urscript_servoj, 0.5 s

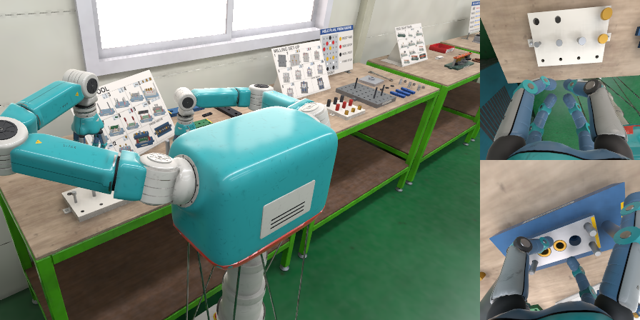R joints 78 32 -66 91 82 -94 50, 459 -77 69, -1 0 -100, 92 39 -1, 32, tips 0 -22 123, 94 0 110, 0 24 123, -93 0 112. L joints 88 77 -66 116 -73 95 9, 402 291 215, 1 0 -100, 65 -76 0, 19, tips 0 16 123, 16 0 123, 0 -16 123, -16 0 123. Torso joints 431. Base. Camera -568 603 801, 62 -58 -53, -65 -75 7
servoj([1.3628, 0.5540, -1.1596, 1.5951, 1.4351, -1.6376, 0.8789]) # right
rq_move(190) # right
set_thumb([0.000, -0.022, 0.123]) # right
set_index([0.094, 0.000, 0.110]) # right
set_middle([0.000, 0.024, 0.123]) # right
set_ring([-0.093, 0.000, 0.112]) # right
servoj([1.5385, 1.3524, -1.1466, 2.0176, -1.2782, 1.6614, 0.1643]) # left
rq_move(217) # left
set_thumb([0.000, 0.016, 0.123]) # left
set_index([0.016, 0.000, 0.123]) # left
set_middle([0.000, -0.016, 0.123]) # left
set_ring([-0.016, 0.000, 0.123]) # left
set_torso([0.431])
set_base([0.000, 0.000, 0.0000])

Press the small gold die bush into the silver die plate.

servoj([1.3733, 0.5583, -1.1501, 1.5991, 1.4465, -1.6493, 0.8814]) # right
rq_move(194) # right
set_thumb([0.000, -0.021, 0.123]) # right
set_index([0.096, 0.000, 0.109]) # right
set_middle([0.000, 0.021, 0.123]) # right
set_ring([-0.096, 0.000, 0.108]) # right
rq_move(218) # left
set_thumb([0.000, 0.015, 0.123]) # left
